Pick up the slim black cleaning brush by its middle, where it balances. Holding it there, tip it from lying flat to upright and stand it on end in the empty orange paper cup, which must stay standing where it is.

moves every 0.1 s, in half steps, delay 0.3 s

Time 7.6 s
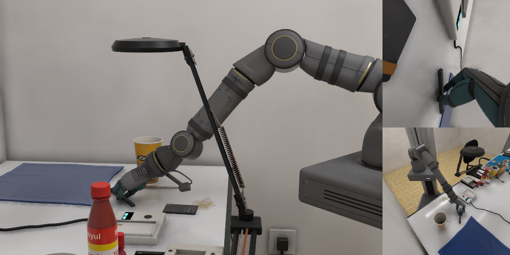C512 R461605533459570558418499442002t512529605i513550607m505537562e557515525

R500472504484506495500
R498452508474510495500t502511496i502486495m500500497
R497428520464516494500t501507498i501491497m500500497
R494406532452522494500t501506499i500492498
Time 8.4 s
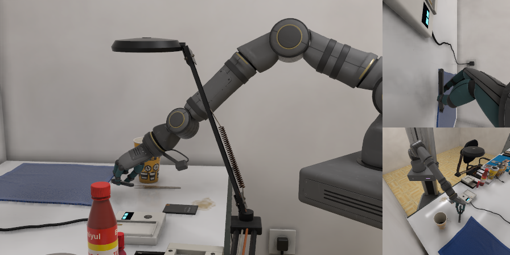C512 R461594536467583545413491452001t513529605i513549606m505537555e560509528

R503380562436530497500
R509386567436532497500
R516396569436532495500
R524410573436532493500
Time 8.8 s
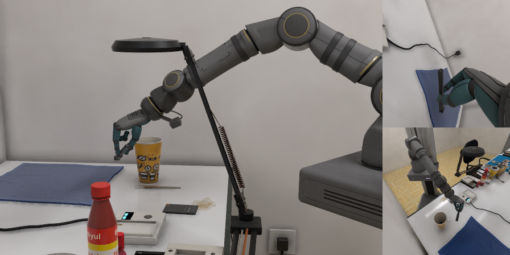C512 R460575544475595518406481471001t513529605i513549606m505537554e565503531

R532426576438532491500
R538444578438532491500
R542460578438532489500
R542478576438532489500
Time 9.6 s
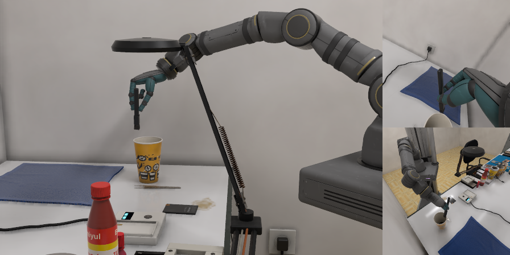C512 R469553565480590461403487519001t513529605i513549606m505537554e571503541

R505514510476512495500
R504508504486506497500
hold
hold
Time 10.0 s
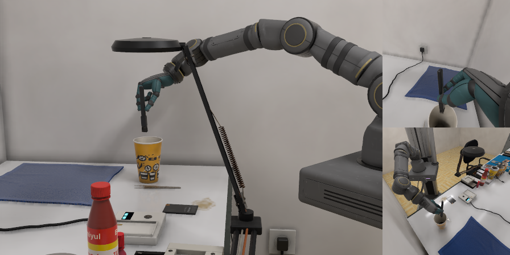C512 R472555569479579442405498532001t513529605i513549606m505537554e571508546

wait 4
R502498502
hold
hold
R502512500
R504530498
R504552498
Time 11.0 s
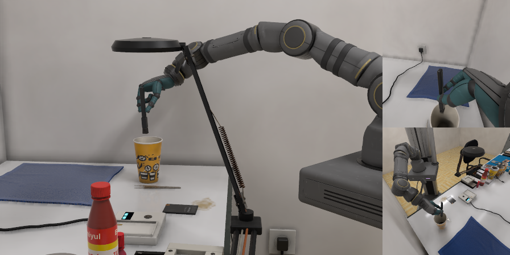C512 R472556570479577439406501534001t513529605i513549606m505537554e571509547

R504568498
R504576498
R502578498e492528506
R502570498
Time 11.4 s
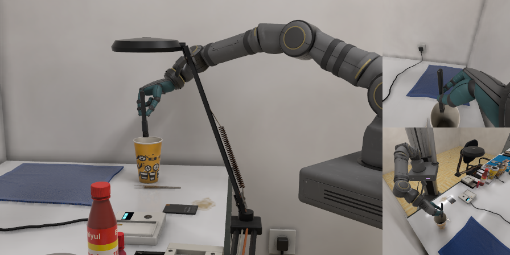C512 R472559569479577439406501534001t513529605i513549606m505537554e571510548

R502558500
R502542502
R502530502
hold
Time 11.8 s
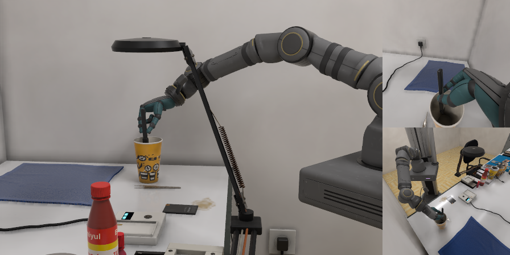C512 R472571569479576439406501534001t513529605i513549606m505537554e570514549

hold
hold
hold
Rt501506498i501494498
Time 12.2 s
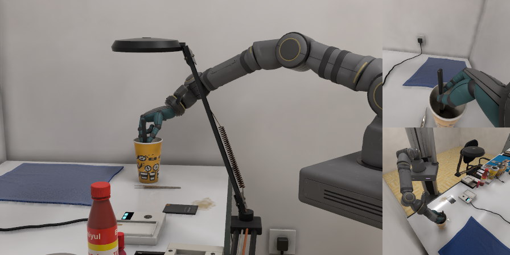C512 R472578569479577439406501534001t513529605i513549606m505537554e570517550

Rt500502499i500498499
Rt500499500i500501500
Rt500499500i500501500
Rt500498500i500502500
Rt500498500i499502500
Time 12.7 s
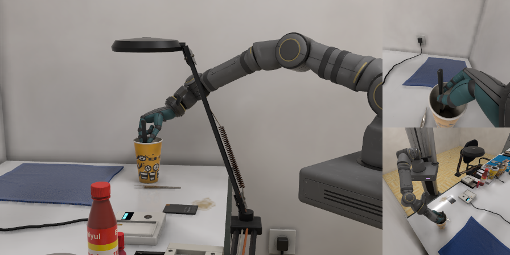C512 R472578569479577439406501534002t512529605i513550606m505537554e570517550

Rt500495500i499506500m500500501
Rt501497500i500504500m500499503
Ri500502499m500500506
Ri500499499m500500505
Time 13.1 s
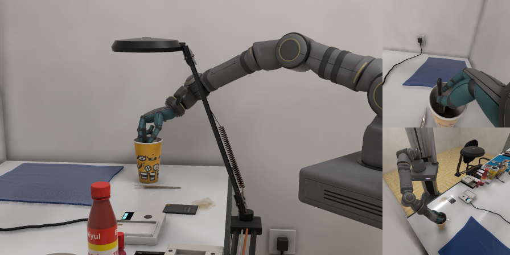C512 R472578569479577439406501534005t512527605i513552606m505537554e570517550

Rm500500504
R502490500m500500502
R502478500t500501500m500500502
R502458500
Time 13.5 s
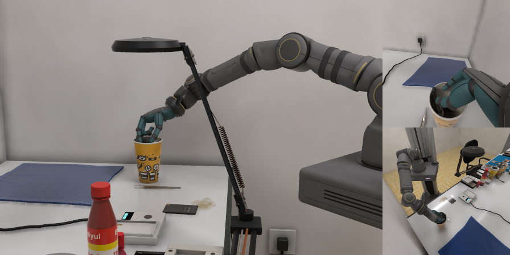C512 R472578569479577439406501534009t513524605i513555605m505536560e570517550

R502442500
R502430500
R502424500
R502442500
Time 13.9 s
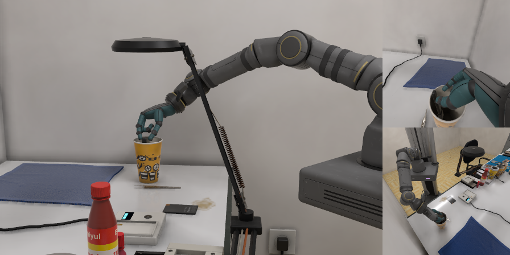C512 R473574569478577439406500534008t513525605i513555605m505536562e570516550

hold
hold
R500494502
hold
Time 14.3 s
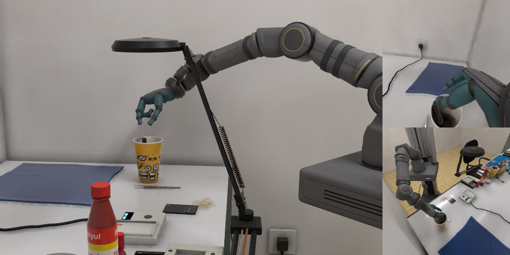C512 R473564569479577439406501534008t513525605i513555605m505536562e571511548

hold
hold
R510480493t499497500i500502500
R521460481t499492500i500508500
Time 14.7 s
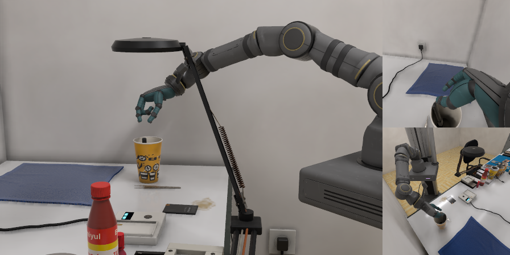C512 R472563569479577439406501534008t513525605i513555605m505536562e571510548

R540444460500502502500t500486500i500513500
R559440441t500483500i500516500
R572446430500500500500t500482500i500517500
R572458430t500481500i500518500
R553474449t500482498i500517498
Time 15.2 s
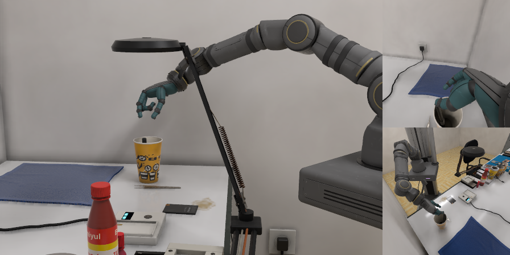C512 R475558567478576439406500534018t512518605i513562605m505536562e574504546

hold
R513494489
hold
hold
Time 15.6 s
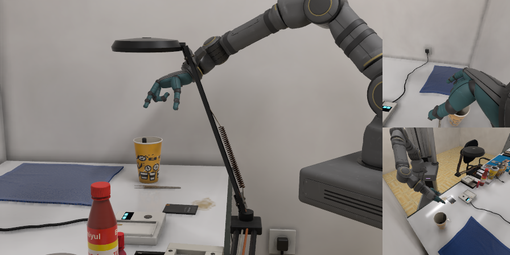C512 R485551556477577440406500535053t513495605i512585605m505536562e584489540

hold
hold
hold
hold
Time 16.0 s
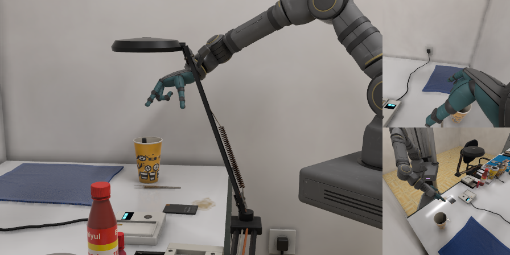C512 R487550555478577440406500534059t513490603i512587604m505536562e586488539

hold
hold
hold
hold
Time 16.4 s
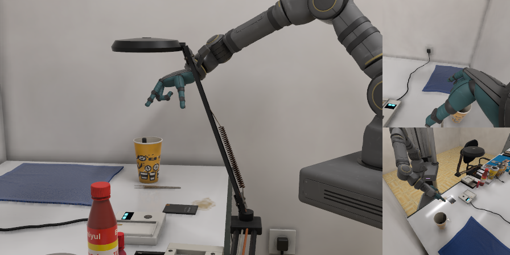C512 R487550555478577439406500534060t513489603i512587604m505536562e585488539

hold
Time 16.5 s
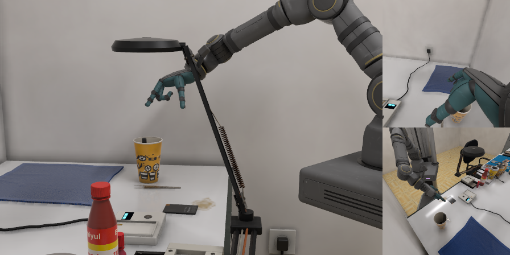C512 R487550555478577439406500534060t513489603i512587604m505536562e585488539

hold
hold
hold
hold
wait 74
done
